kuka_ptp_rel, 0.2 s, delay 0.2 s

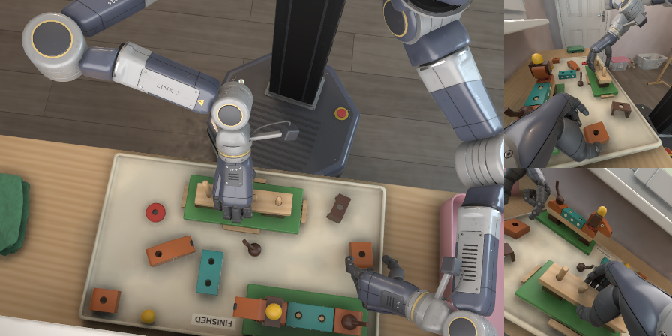R joints 20 88 -105 111 44 -67 92, 433 22 83, -2 10 -100, 97 24 0, 39, tips 15 21 124, 22 74 126, 4 74 125, -12 74 121, -27 70 109. L joints 46 68 -64 44 103 -109 -57, 472 292 89, -55 -19 -82, -33 94 0, 36, tips 15 -11 124, 15 -82 125, 7 -43 74, -10 -40 66, -21 -39 60. Torso joints 459. Base. Camera 645 103 1053, -27 -9 -96, -33 94 0

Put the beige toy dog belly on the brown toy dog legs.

R: GRIP(46.7)
R: SET_thumb({thumb_x 0.1, thumb_y -3.1, thumb_z 0.2})
R: SET_index({index_x 0.1, index_y 3.1, index_z 0.2})
R: SET_middle({middle_x 0.0, middle_y 3.0, middle_z 0.2})
R: SET_ring({ring_x -0.1, ring_y 3.7, ring_z 0.1})
R: SET_little({little_x 0.0, little_y 3.0, little_z 0.0})
L: PTP_REL {A1 -0.03, A2 0.01, A3 0.00, A4 -0.06, A5 0.00, A6 0.00, A7 -0.03}
L: GRIP(36.5)
